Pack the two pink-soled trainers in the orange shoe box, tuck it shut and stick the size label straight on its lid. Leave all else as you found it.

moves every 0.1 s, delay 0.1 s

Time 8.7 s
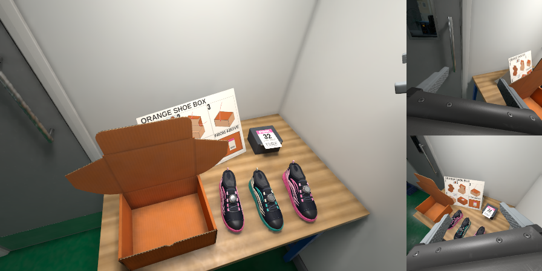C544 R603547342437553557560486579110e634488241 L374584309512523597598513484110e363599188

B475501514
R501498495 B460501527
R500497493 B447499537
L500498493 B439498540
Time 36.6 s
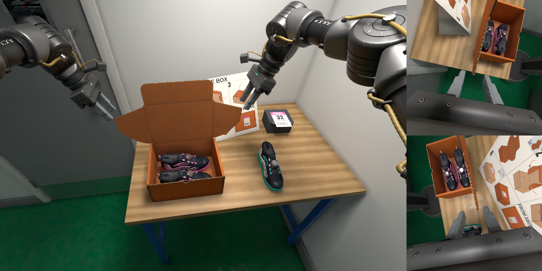C545 R542605397461592494486501599040e583533336 L427606383539592505514500401040e409533310

hold
hold
hold
hold
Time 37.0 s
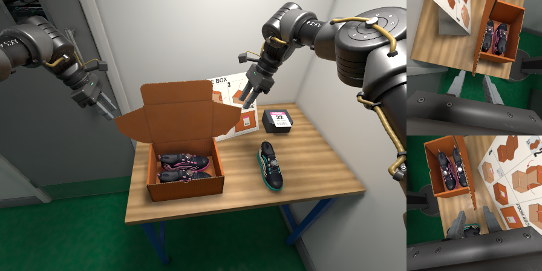C544 R541605399461592494486500599040e578534338 L427605384538592505513500401040e411534312

hold
R499500499 L499500499
hold
hold
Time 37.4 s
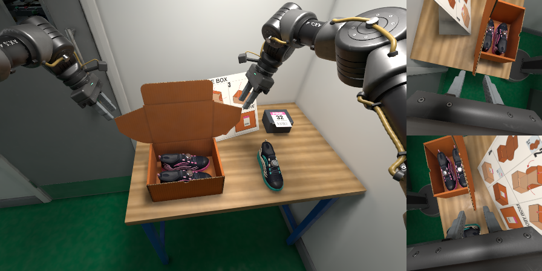C544 R541606399461592494486500599040e578534338 L426606383539592505514500401040e411534311

hold
R495512500 L505512501
R490524499 L510523501
R487532498 L513532501
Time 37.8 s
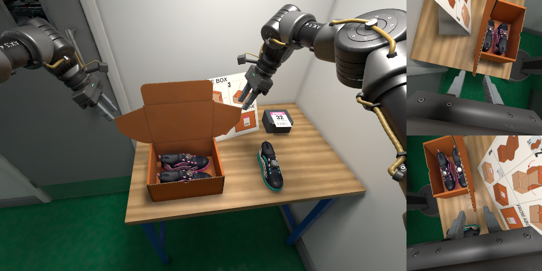C544 R540608399461592494486500599040e578535338 L427608384539592505514500401040e411534312

R487531498 L513531503
R487531498 L513532502
R488529497 L513529501
R492519498 L508519500
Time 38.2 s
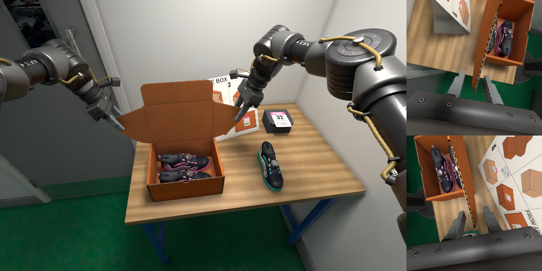C544 R535620398462592494486500599040e578542339 L432620384539592505514500401040e412541313

R497508499 L504508500
hold
R500499499501500500460 L500499499500500500460
R500499500
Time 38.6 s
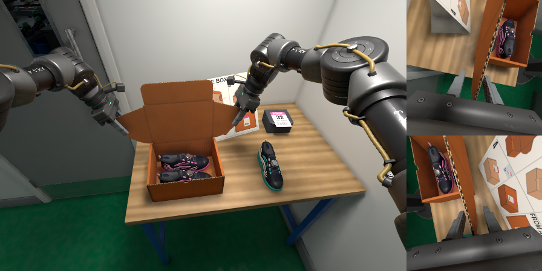C544 R534624397462592494486500599040e577546340 L434624384539592505514500401040e412545314

L500500500
hold
hold
hold
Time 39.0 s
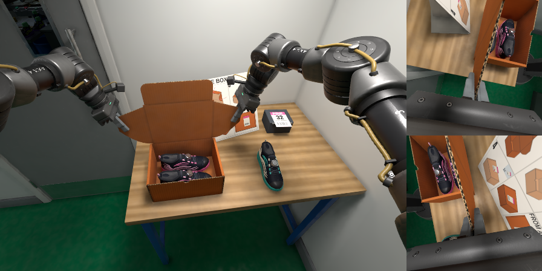C544 R534624398462592495486500599003e578546340 L434624384539592505513500401002e413545314

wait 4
R501499499
hold
hold
hold
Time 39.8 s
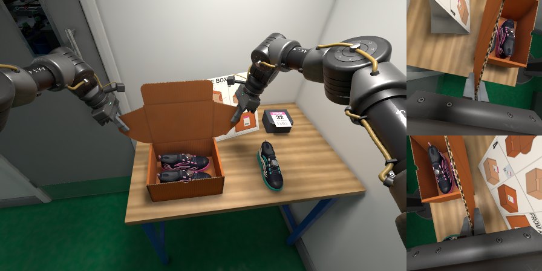C544 R534624397462592495487500599002e578545340 L434624384539592505513500401002e413545314

R501500497500505500500 L500500497500495500500
R501500493500510500500 L501501493500490500500
R501500489500516500500 L502501489500484500500
R500500486500519501500 L504501486500481500500
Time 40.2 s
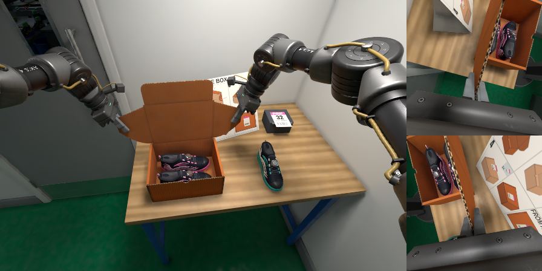C544 R534624396462592498495500600002e582546339 L434624383538592508521500402002e409544313

R499499485500521501500 L505500486500479499500
R498499486499521501500 L506500486500479499500
R497499486499521501500 L507500487500478499500
R496499486499522502500 L508500487500478499500
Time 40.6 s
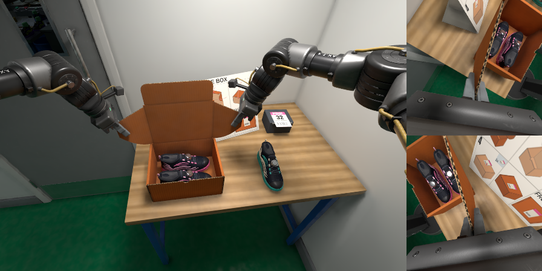C544 R534624391463592509522499598002e596547336 L436624378533592519547501412002e396543307

R494499485500522501500 L509500488500478499500
R493499486500522501500 L510500488500478499500
R492499486500521501500 L510500489500479499500
R492499487499521501500 L511500490500479499500
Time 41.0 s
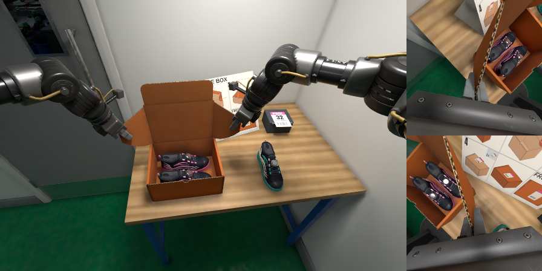C544 R531624385467592520549499587002e602550334 L440624373527592528571501429002e389544303

R491499488499521501500 L512500491500479499500
R490500489500521501500 L513500491500479499500
R489500489500521501500 L513500492500479500500
R489500490500521501500 L514500493500479500500
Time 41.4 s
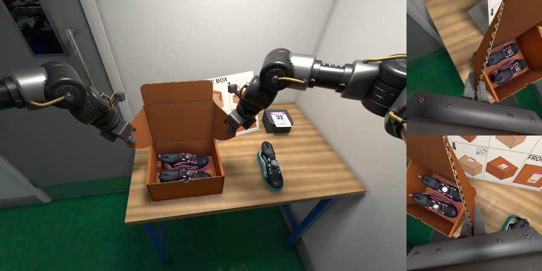C544 R528624381473592529572499570002e601551335 L444624370518592535588501452002e389545303

R488499491499521501500 L514499495499479499500
R487499492499521500500 L514500496499479499500
R486499492500521500500e472488507 L514500497500479500500
R486500493500521500500e471484506 L515500497500479500500
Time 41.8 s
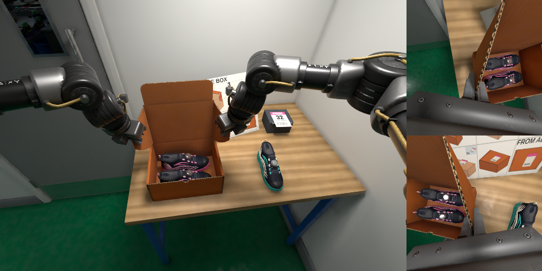C544 R523624377482592535589500546002e594550337 L449624368508592538598500479002e395545306

R486499494500521500500e467479505 L515500498500479500500
R486499495500521500500e464478504 L515500498500479500500e531495512
R487500495503520501500e465479502 L514502498503481500500e529491510
R489503494506517501500e469483501 L512504497506484500500e525494508
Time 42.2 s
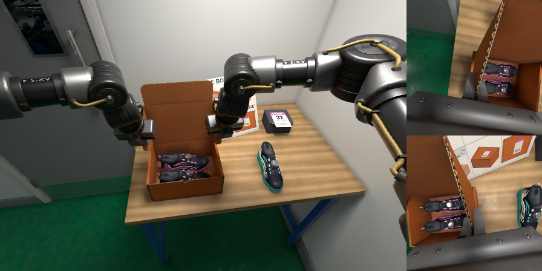C544 R518624375492592538598500519002e582544339 L455624367497592539600500508002e405544311

R494508490512510502500e479489500 L508509492512490501500
R499512487517503502500 L504514488517496502500
R503516485520499502500 L501517486520501504500
R504517486520498502500 L500518486520502504500
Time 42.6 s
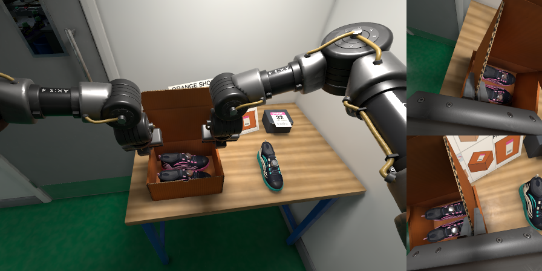C544 R516628372495583555600501508002e573540339 L458628364491583554598498519002e411544313

R504519488520498502500e475520503 L499520488520502504500e514518506
R503519490520498501500e459515501 L499521489520502504500e526515508
R502516492516498501500e452509498 L499517492516502504500e527513508
R501511494512498501500e455506496 L499512494512501503530e523516505
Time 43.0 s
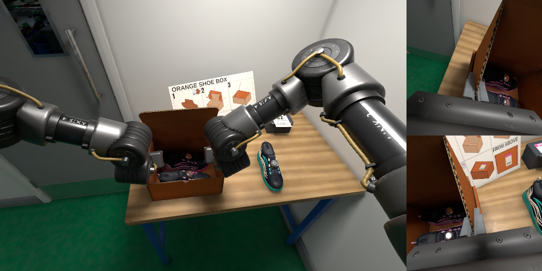C544 R518635367491565575599501511002e564547340 L458635360489565575599498515002e415551315

R500506497507499500500e471503496 L499507496507501502500e513513503
Le506505500
hold
hold
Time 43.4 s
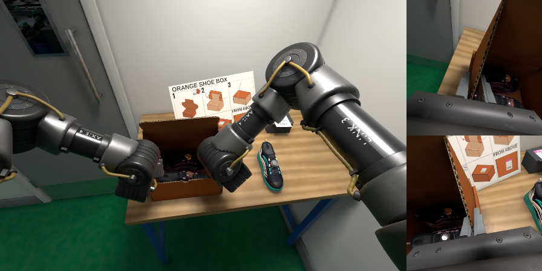C544 R518637366490559580599500512002e552548339 L458638358489558581599499514028e421555317

hold
hold
L500500500
hold
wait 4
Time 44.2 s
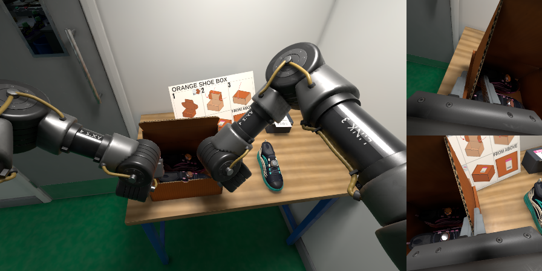C544 R518637366490559580599500513002e552548339 L458638359489559580599499514032e421555317

L501499499
hold
hold
hold
L502491491497503500500e503480500
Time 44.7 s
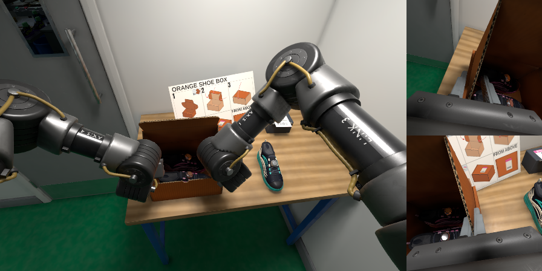C544 R518637366490559580599500513002e552548339 L458637358489559580599499514032e421555317

L504482482495507500530e499466498
L504471473493512502500
L502468471491514503500
L497465477490516505500
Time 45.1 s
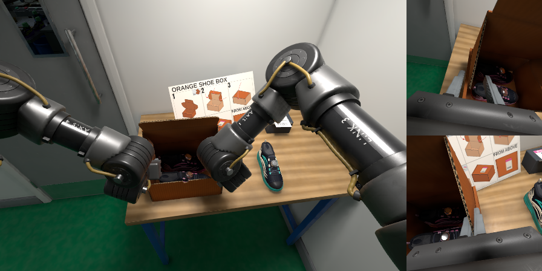C544 R518638366490559580599500513002e552548339 L459630351496564577600501504051e420545316

L492465485491516507500
L489467492493516509500
L488468494493516510500
L488469497493516510500
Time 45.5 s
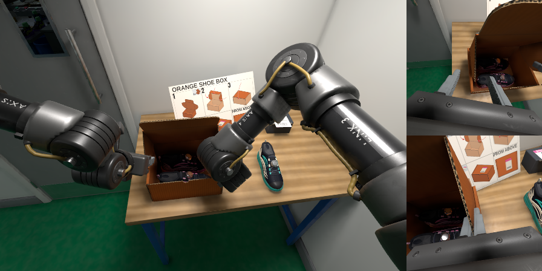C544 R518638366490559580599500512002e552549339 L456617346505572569598510482062e405532309

L489468499493517510500
L490469501494516510500e476476476
L491470503494516510500
L493471506493516511500
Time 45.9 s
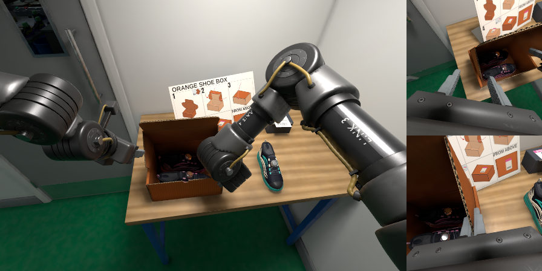C544 R518637366490559580599500512002e552548339 L452605345509578561589521461062e393523300

L495471509493516511500
L496473511493516510500
L497473513494516510500
L499474514494516510500
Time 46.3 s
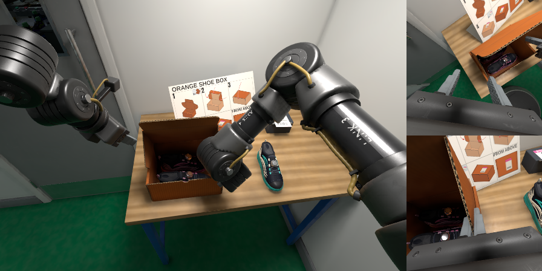C544 R518637366490559580599500513002e552548339 L450594349510585552575528440062e390515294

L503475515494515510500
L507477515494515510500
L511479515494516511500
L516482514494516511500e535481508
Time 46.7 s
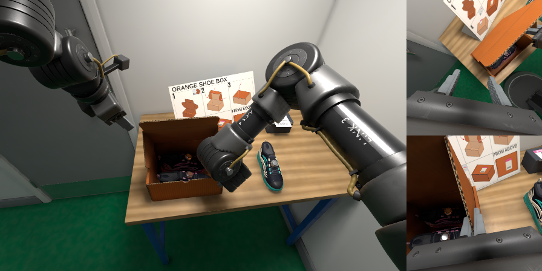C544 R518637366490559580599500512002e552548339 L451585355508590543557531424062e394509293

L521485514494516511500
L527488514495516511500
L531491514495516511500
L534494515495516511500
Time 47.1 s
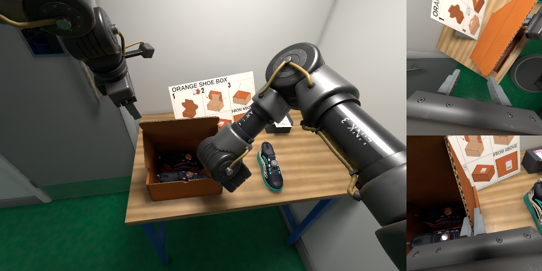C544 R518638366490559580599500512002e552548339 L460580360503594534534532411062e409503297

L533500517495515510500
L529514521496511507500
L521526523496506504500
R500500500 L513529520
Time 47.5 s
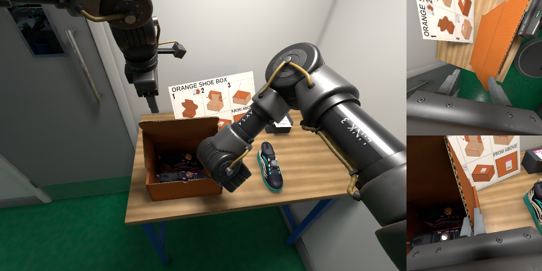C544 R518638366490559580599500513002e551548339 L472582367497596528514528405062e429503302

L507524514498501500500
L505518500
L505515486500500500500
L505519476
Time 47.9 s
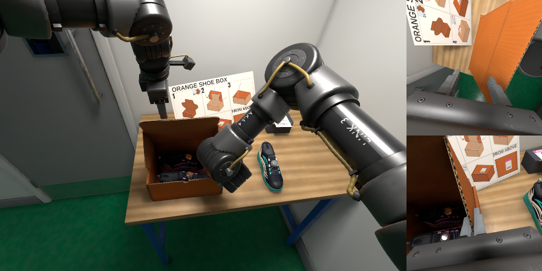C544 R518638366490559580599500512002e551549339 L475591371497597525513525404062e437511307

L503526474
R499499500500500501500 L503535479
L502542486499500500500
L501544496495500499500
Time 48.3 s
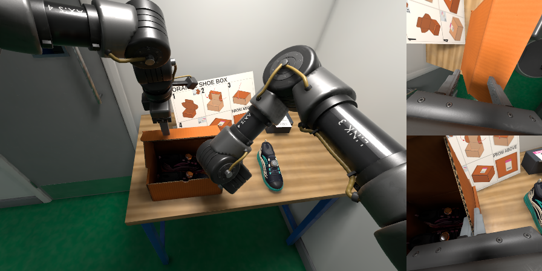C544 R518638367490558581599500512002e551550339 L477601362496597526513526404062e433513309

L500542504491500499500
R501499499 L499531508491500499500
L499521509493500499500
hold
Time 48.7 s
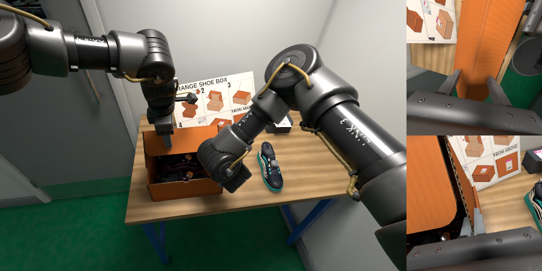C544 R518638366489559580599500513002e552549339 L477614364498599516513516402062e435523313

L499505503
hold
R500499499500500500528 L499501501500500500488
L499501501
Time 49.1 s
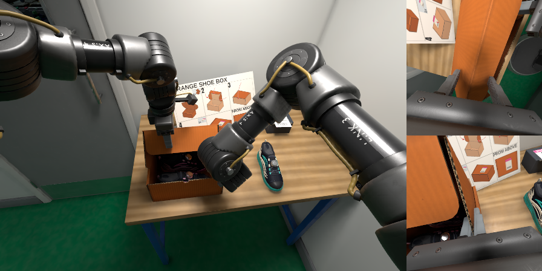C544 R518638367490559580599500512002e552549339 L477615365498599514513514402062e436526314

hold
R500500500501500501500 L499501501501500500500
L499501500501500500497
hold
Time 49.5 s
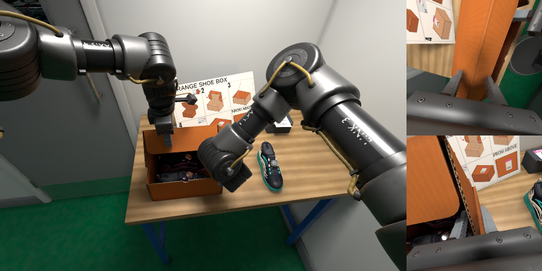C544 R518637366489559580599501512030e552548339 L476616365498599514513514402050e436526314

hold
hold
R501496492496498499500
R502490483491495498500
R504484474486493497500
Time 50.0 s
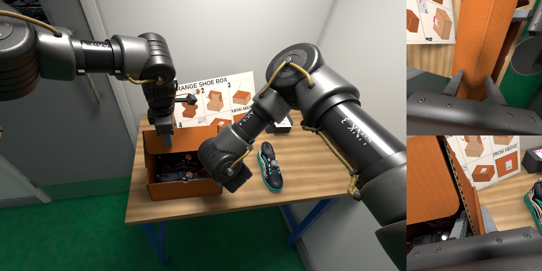C544 R518637366489560579599501513030e553548339 L476616365499599514513515402050e436526314

R506481470484491496512 L500501500
R514479476486489494500 L500506496503499501500
R523479488489487493500 L500512490508499502500
R535482507496487492500 L501520484513500502500
